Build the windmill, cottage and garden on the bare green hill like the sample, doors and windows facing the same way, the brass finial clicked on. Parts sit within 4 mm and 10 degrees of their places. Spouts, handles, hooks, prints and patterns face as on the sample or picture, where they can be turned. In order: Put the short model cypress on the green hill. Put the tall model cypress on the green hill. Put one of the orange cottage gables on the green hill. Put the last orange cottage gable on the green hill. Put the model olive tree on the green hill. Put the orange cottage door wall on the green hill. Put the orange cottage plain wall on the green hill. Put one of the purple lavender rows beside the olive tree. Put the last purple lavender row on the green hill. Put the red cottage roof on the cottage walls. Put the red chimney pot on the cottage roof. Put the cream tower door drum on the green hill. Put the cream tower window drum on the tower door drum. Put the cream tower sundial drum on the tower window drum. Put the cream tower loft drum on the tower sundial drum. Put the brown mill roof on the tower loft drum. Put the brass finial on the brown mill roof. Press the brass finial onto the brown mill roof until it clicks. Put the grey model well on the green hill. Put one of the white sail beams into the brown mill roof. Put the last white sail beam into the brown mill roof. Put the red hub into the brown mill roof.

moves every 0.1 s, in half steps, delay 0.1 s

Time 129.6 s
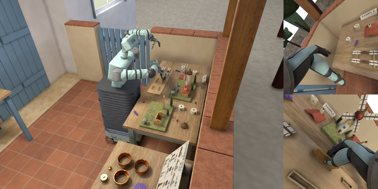C537 R546794704500600500593500462004t513531605i520547605m505547605e510736640 L530732773500600500411500454081t513510603i518411604m503410605e451705807

R499484499t502516494m499493497
R497472497t502515494
R497464497
R497462500
R497474500
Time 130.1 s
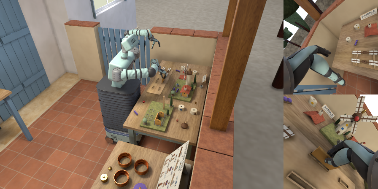C537 R546790704500600500593500462002t513533604i520547605m505547605e510733640 L530732773500600500411500454081t513510603i518411604m503410605e451705807

hold
hold
hold
R503474487
R508450473
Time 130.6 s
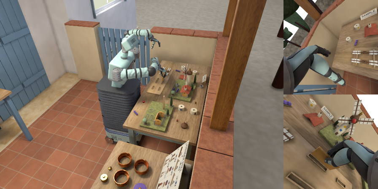C537 R546786704500600500593500462002t513533604i520547605m505547605e510731640 L530732773500600500411500454081t513510603i518411604m503410605e451705807

R514438454
R520432432
R522434418e500478422
R520440411e495482418
R518450404
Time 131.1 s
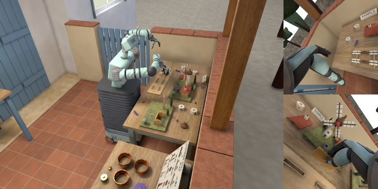C537 R551770687500600500593500462002t513533604i520547605m505547605e511723625 L530732773500600500411500454081t513510603i518411604m503410605e451705807

R515454401499500499500
R514458400
R510464399
R507470396500498500500e468508415
R505472395e462514416
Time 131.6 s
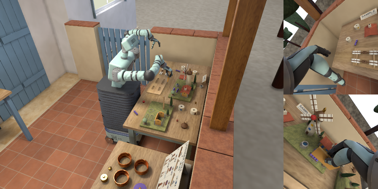C537 R555759659501600500593499463002t513533604i520547605m505547605e505718600 L530732773500600500411500454081t513510603i518411604m503410605e451705807

R502476392e459512423
R499480392
R497484393
R494488393499500499500
R491490393
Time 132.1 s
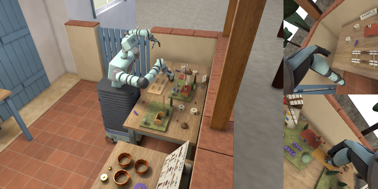C537 R556754629501600500593499464002t513533604i520547605m505547605e492721578 L530732773500600500411500454081t513510603i518411604m503410605e451705807

R488494393
R485498393
R484500392
R481504392
R478508395500500497500
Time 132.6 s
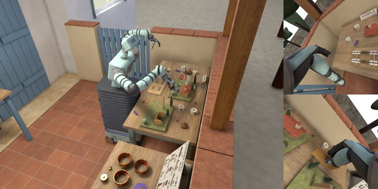C537 R552754599502600500593498464002t513533604i520547605m505547605e473725562 L530732773500600500411500454081t513510603i518411604m503410605e451705807

R474512397
R470516398
R467522401
R466528403
R462534407
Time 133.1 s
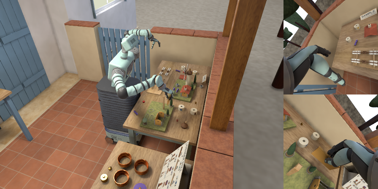C537 R544759570503600500593497464002t513533604i520547605m505547605e453726554 L530732772500600500411500454081t513510603i518411604m503410605e451705807

R458542412500498500500
R456550423t501514495i498491497
R458556436
R469552459
R480540480
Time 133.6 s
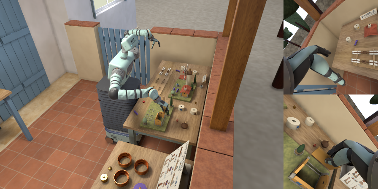C537 R533774549503600501594497465002t512532604i519546606m505547605e436726552 L530732772500600500411500454081t513510603i518411604m503410605e451705807

R491520492
R496504499
hold
hold
hold
hold
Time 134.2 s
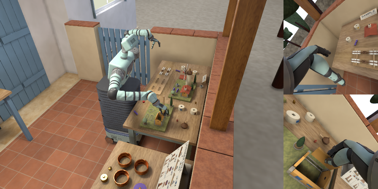C537 R531778547503600501594497465002t512532605i519546606m505547605e434726552 L530732772500600500411500454081t513510603i518411604m503410605e451705807

R500496503
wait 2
R497496503
hold
R499496501
R500498503497502500500
R500500506493502499500
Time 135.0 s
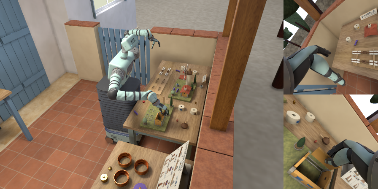C537 R531778547503600501594497465002t512532605i519546606m505547605e434726552 L530732772500600500411500454081t513510603i518411604m503410605e451705807

R500500506493502499500
R499502504
R499502501
R499502501499500501500
R499502501
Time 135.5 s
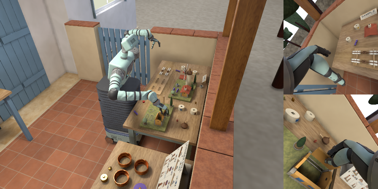C537 R532779548503600497593496464002t512532605i519546606m505547605e435727552 L530732772500600500411500454081t513510603i518411604m503410605e451705807

R500500503501500499500
R499500501
R497502500504500498500
R496502499504500498500
R497502497505500497500
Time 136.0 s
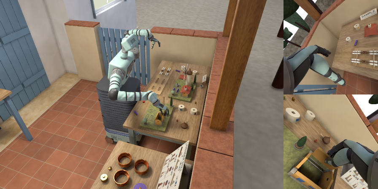C537 R532781548503600498593496463002t512532605i519546606m505547605e435728552 L530732772500600500411500454081t513510603i518411604m503410605e451705807

R497502497505500497500
hold
hold
hold
R499500501
R499506501
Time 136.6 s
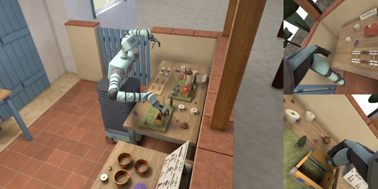C537 R532782548505600501593496463002t512532605i519546606m505547605e434728552 L530732772500600500411500454081t513510603i518411604m503410605e451705807

R497512500
R497514500
R499518501
R499520501
R499516501
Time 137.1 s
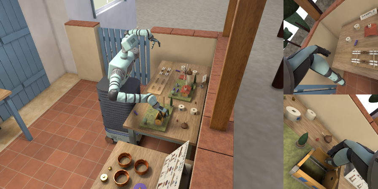C537 R532786548505600501593496463002t512532605i519546606m505547605e435730552 L530732772500600500411500454081t513510603i518411604m503410605e451705807

R499510501
R497508500
R497506500
R499506501
R499508501
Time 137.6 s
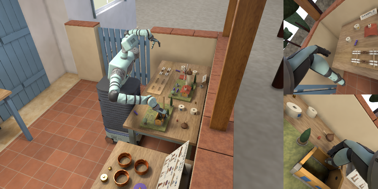C537 R532790548505600501593496463002t512532605i519546606m505547605e435731551 L530732772500600500411500454081t513510603i518411604m503410605e451705807

hold
hold
hold
Rt501507498i499495498m500497499
Rt500501500i500499500m500499500
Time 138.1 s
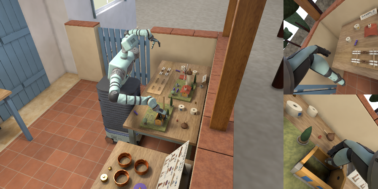C537 R532791548505600501593496463002t512532605i519546606m505547605e435732551 L530732772500600500411500454081t513510603i518411604m503410605e451705807

Rt500499500i500501500m500501500
Rt500499500i500502500m500502500
Rt500498500i500503500m500503500
Rt500498500i500503500m500503500
Rt500493500i500508500m500507500
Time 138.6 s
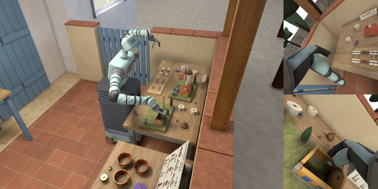C537 R532791548505600501593496463008t512529605i519549606m505550605e435732551 L530732772500600500411500454081t513510603i518411604m503410605e451705807

Ri500506500m500505500
hold
hold
Rt501499500
hold
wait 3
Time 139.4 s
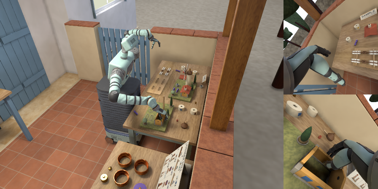C537 R532791548505600501593496463020t513523605i519555606m505555605e435732551 L530732772500600500411500454081t513510603i518411604m503410605e451705807

hold
R497482500
R497462500
R496438507
R495422514
R495412533500498503500
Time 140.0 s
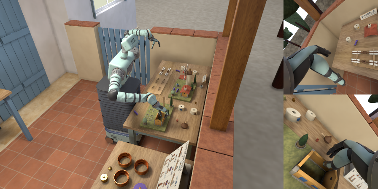C537 R531782548505600501593495463020t513523605i519555606m505555605e434729552 L530732772500600500411500454081t513510603i518411604m503410605e451705807

R496408553
R498418571499498501500
R498430584499498501500
R498444592501496501500
R497456599501496501500
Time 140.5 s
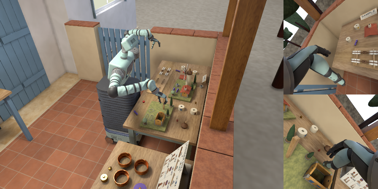C537 R531760566504600500594497465020t513523605i519555606m505555605e435722553 L530732772500600500411500454081t513510603i518411604m503410605e451705807

R498470605500496503500
R499482606
R498494608500498503500
R498504608500496503500
R499516606
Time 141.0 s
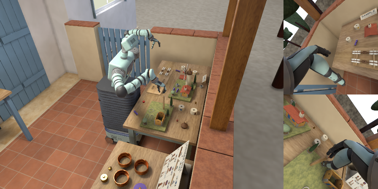C537 R531755596501600500595499468020t513523605i519555606m505555605e450723554 L530732772500600500411500454081t513510603i518411604m503410605e451705807

R497528602501496501500
R497540594
R498546584501498501500
R498542562
R497532540500498500500
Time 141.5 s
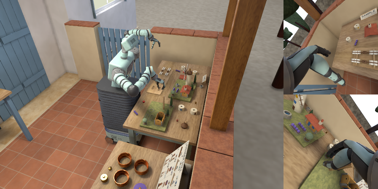C537 R532766622500600500595500470020t513523605i519555606m505555605e472728562 L530732773500600500411500454081t513510603i518411604m503410605e451705807

R497516519
hold
hold
hold
hold
hold
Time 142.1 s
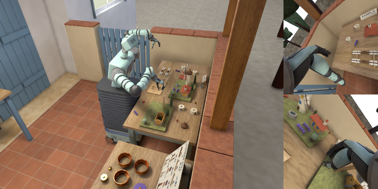C537 R532769625500600500596500471020t513523605i519555606m505555605e477730564 L530732773500600500411500454081t513510603i518411604m503410605e451705807

hold
R497498497
hold
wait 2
B501503501
B504512505
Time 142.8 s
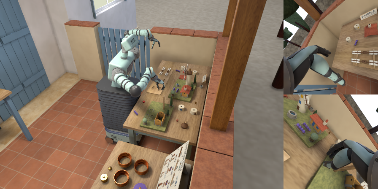C537 R532770625500600500596500471020t513523605i519555606m505555605e477730564 L530732773500600500411500454081t513510603i518411604m503410605e451705807

B507524511
B510535516
B513545520
B515552523
R499496504 B516557525
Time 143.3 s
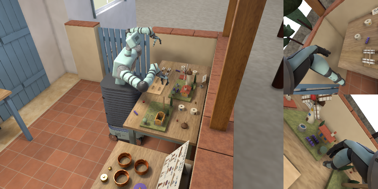C537 R545770647500600500597500476020t513523605i519555606m505555605e492730580 L535732794500600500414500449081t513510603i518411604m503410605e454705821

B517558526
B516557525
B515553524
B513546521
B510537517
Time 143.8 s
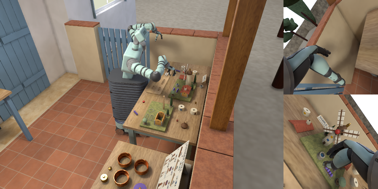C537 R566770686500600499599500486020t513523605i519555606m505555605e519730614 L542732832500600500419500441081t513510603i518411604m503410605e458705851

B507526512
B504513506
hold
hold
hold
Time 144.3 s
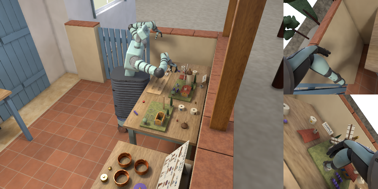C537 R571769698500600500599500489020t513523605i519555606m505555605e528730628 L543732843500600500421500438081t513510603i518411604m503410605e459705862

hold
hold
hold
hold
hold
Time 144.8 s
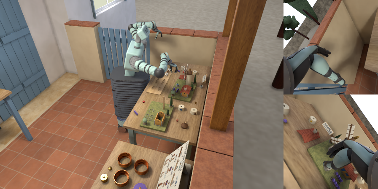C537 R572770698500600500599500489020t513523605i519555606m505555605e529730628 L543732843500600500421500438081t513510603i518411604m503410605e459705862

R502480513500494500500
R507464531500486500500i501501500m500501500
R516474551500476500500
R524490569500468500500t500499500m500502500
R526504576500464500500i500501500
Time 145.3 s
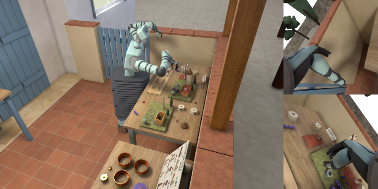C537 R575765707500600499600500503021t513523605i520556606m505556605e533729632 L543732843500600500421500438081t513510603i518411604m503410605e459705862

R526514576501464499500
R526520576501464499500t500498500i500502500m500502500
R524522575501464499500m500501500
R524526575501464499500t500497500i500502500m500502500
R524528575501462499500t500499500m500501500e519552557
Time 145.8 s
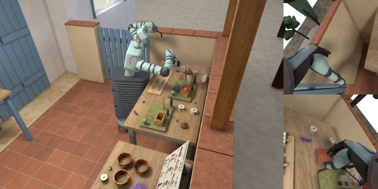C537 R583770728500600499593501536025t513521605i520558606m505558606e543739647 L543732843500600500421500438081t513510603i518411604m503410605e459705862

R523528574501462499500t500498500i500502500m500502500
R524530572503464500500
R525534571503464500500t500497500i500502500m500502500
R522538568501464499500t500499500i500500499m500501500
R519546563501466499500t500498500i500501500m500501500
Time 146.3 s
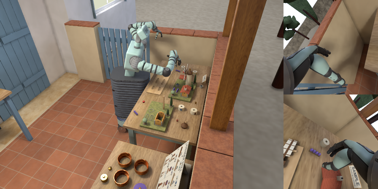C537 R591779749499600500574501567030t512518605i520561606m505561606e548750664 L543732843500600500421500438081t513510603i518411604m503410605e459705862

R517552553501470499500i500501500
R512550535501480499500
R505540518501490499500
R500522508501496499500
hold
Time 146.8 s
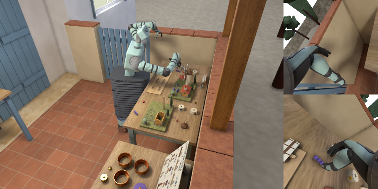C537 R594792760499600500560501580032t512517605i520561606m505561606e548757676 L543732843500600500421500438081t513510603i518411604m503410605e459705862

hold
hold
R498516496t500501500i500499500
R498534496t501502500i500498500m500499500
R499534499t501507499i499496499m500497499
R499528499t500504500i500496500m500497500
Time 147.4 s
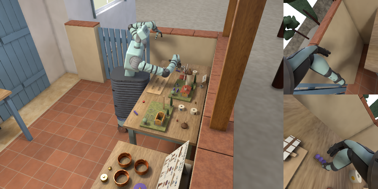C537 R595797760500600500560500580031t512518605i520561606m505561606e547760676 L543732843500600500421500438081t513510603i518411604m503410605e459705862

R497524497t500503499m500499499
R497516497t500506498i500497499m500497499
R499506499t500501500i500499500m500499500
R499500499t500504500i500498500m500498500
Rt500506499i499497500m500497500
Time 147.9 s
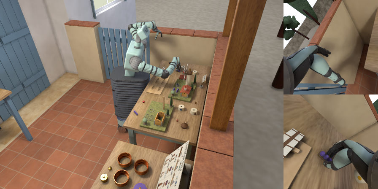C537 R595803760500600500560500580020t513525603i520556605m505557605e545763677 L543732843500600500421500438081t513510603i518411604m503410605e459705862

Rt500499500i500498500m500499500
Rt500502501i500495500m500496501
hold
Ri500495500m500496500
Rt500505500i500495500m500494500
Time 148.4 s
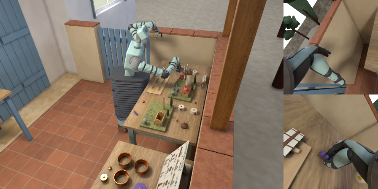C537 R595803760500600500560500580014t513527605i520551605m505554606e545763677 L543732843500600500421500438081t513510603i518411604m503410605e459705862

Rt500500499i500499500
Rt500502499i500498499m500499499
Rt500507498i499496498m500499498
Rt501512497i499495498m500498498
Rt501514496i499494498m500496498
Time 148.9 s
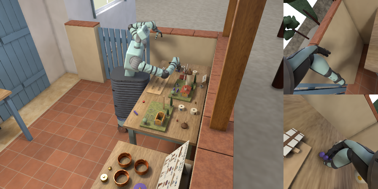C537 R595803760500600500560500580011t513527605i520549605m505551605e545763677 L543732843500600500421500438081t513510603i518411604m503410605e459705862

R499494499m500495498
R499484499t502511496
R497474497
R496464499
R497462500
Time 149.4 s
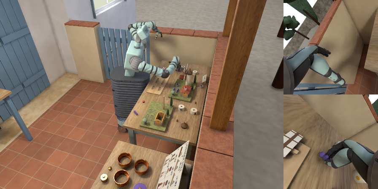C537 R595800760500600500560500580009t513529604i520549605m505551605e546762677 L543732843500600500421500438081t513510603i518411604m503410605e459705862

R499474499
hold
hold
hold
R497474489
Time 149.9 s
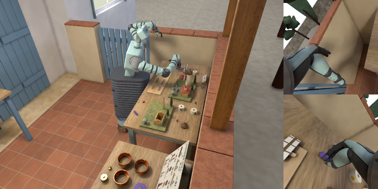C537 R595795760500600500560500580009t513529604i520549605m505551605e547759676 L543732843500600500421500438081t513510603i518411604m503410605e459705862

R497450476
R498432458500506500500
R495422439500512500500
R491424425500514500500
R487428419500518500500
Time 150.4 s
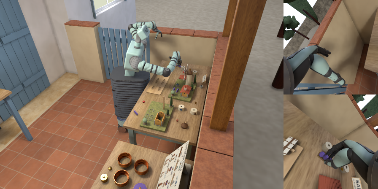C537 R594780749500600500564500577009t513529604i520549605m505551605e548753668 L543732843500600500421500438081t513510603i518411604m503410605e459705862

R482436412501518501500
R479442409500518503500
R475448405499520501500
R473452404499520501500
R472458402500518503500
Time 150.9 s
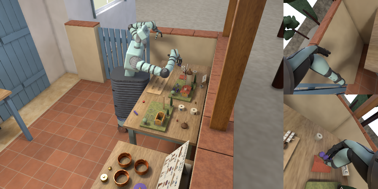C537 R588764725501600501577499564009t513529604i520549605m505551605e542742647 L543732843500600500421500438081t513510603i518411604m503410605e459705862

R469462400501518501500
R466466400499520501500e442476430
R463470400499520501500
R461474399500518503500
R461478399500518503500
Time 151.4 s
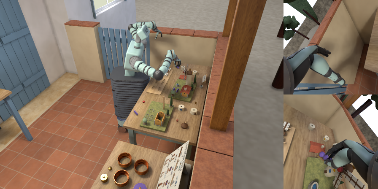C537 R579755698500600501587499549009t513529604i520549605m505551605e526734626 L543732843500600500421500438081t513510603i518411604m503410605e459705862

R459482399499520501500
R456484399499520501500
R456488402499518501500
R455490401499518501500
R453494399501520501500
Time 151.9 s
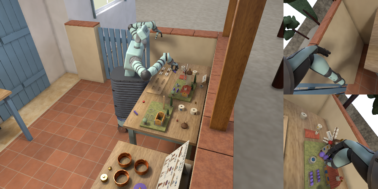C537 R568752670500600501594500533009t513529604i520549605m505551605e498724611 L543732843500600500421500438081t513510603i518411604m503410605e459705862

R452498404501520501500
R451500408499518501500
R449500407499518501500e400400555
R449502404499520501500
R449506404500520500500
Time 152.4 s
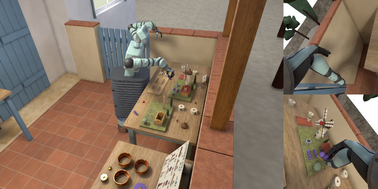C537 R554752644500600502599500515009t513529604i520549605m505551605e464696618 L543732843500600500421500438081t513510603i518411604m503410605e459705862

R448512405500518500500
R445514408499518501500t503511497i498493498
R444518410499518501500
R444520413499518501500
R444522413499520501500
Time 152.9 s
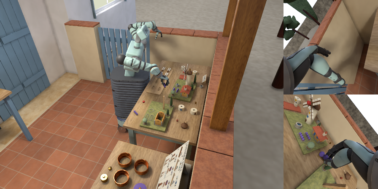C537 R539757618501600503600500497009t514529604i520549606m505550605e448691627 L543732843500600500421500438081t513510603i518411604m503410605e459705862

R443526414497518503500
R443532417497518503500
R443534417499518501500
R443536420500518503500
R443540423500518503500
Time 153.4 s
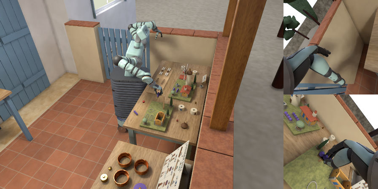C537 R523766594501600503598500478009t514529604i520549606m505550605e440695628 L543732843500600500421500438081t513510603i518411604m503410605e459705862

R442544424499518501500
R442548427499518501500
R444554431499518501500t501511496
R444558437499516501500
R449564444499510501500
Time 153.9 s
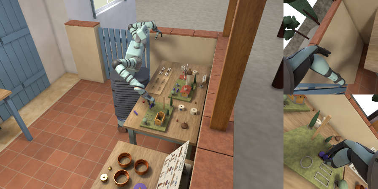C537 R506780574501600503592500461009t514529604i520549606m505550605e437702625 L543732843500600500421500438081t513510603i518411604m503410605e460705862

R455564454499506501500
R467554468
R482538481
R493518493
R497502500
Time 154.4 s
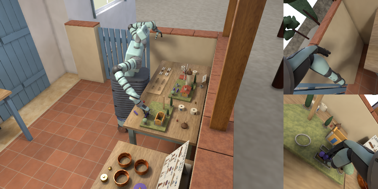C537 R497795564501600503590501457009t513529604i520549606m505550605e437714621 L543732842500600500421500438081t513510603i518411604m503410605e460705862

hold
hold
hold
Rt500511497
hold
R497496503
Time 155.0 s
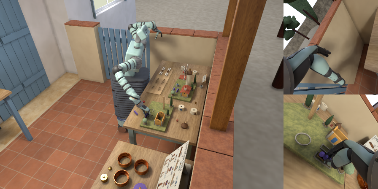C537 R497795564500600502591501458009t513528604i520549606m505550605e437714621 L543732842500600500421500438081t513510603i518411604m503410605e460705862

hold
hold
hold
R500498503503500500500
R501500501504498498500
R500502500504498498500
